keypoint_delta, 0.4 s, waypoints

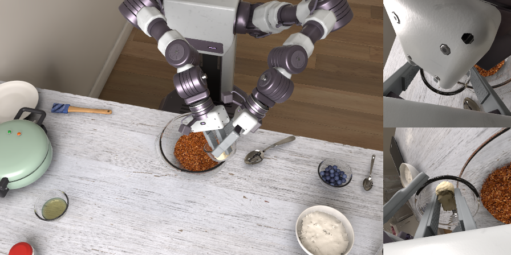R 59 1003 632, 39 76 -52, -74 60 32, 28. L 46 979 649, -63 71 -31, 16 51 85, 96. Camera 1923, -3 81 59, 100 3 0

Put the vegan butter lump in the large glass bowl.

R495490506495504502502498499 L500499500497495491502506508
